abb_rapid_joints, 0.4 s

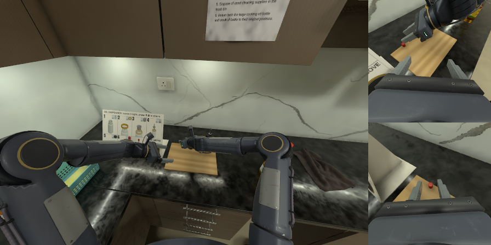R joints 13 56 38 92 58 -22 75, 666 -23 79, 72 38 -59, 47 -88 0, 40. L joints -2 27 -5 109 60 40 62, 507 70 140, 33 -75 -57, -92 -40 1, 95. Torso joints 510. Base. Camera 61 -3 679, 80 -3 -59, -4 -100 0
T_ROB_R: MoveAbsJ [13.2,56.3,37.8,91.7,57.9,-22.4,74.8], vmax, fine, tool0;
T_ROB_R: g_MoveTo 39.7;
T_ROB_L: MoveAbsJ [-2.2,27.4,-4.9,108.7,60.2,39.6,61.5], vmax, fine, tool0;
T_ROB_L: g_MoveTo 95.4;
Set_torso [510.3];
Set_base [0.0,0.0,0.0];

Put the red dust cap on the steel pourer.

T_ROB_R: MoveAbsJ [14.1,57.4,38.6,91.6,54.3,-22.5,75.8], vmax, fine, tool0;
Set_base [0.0,0.1,0.0];
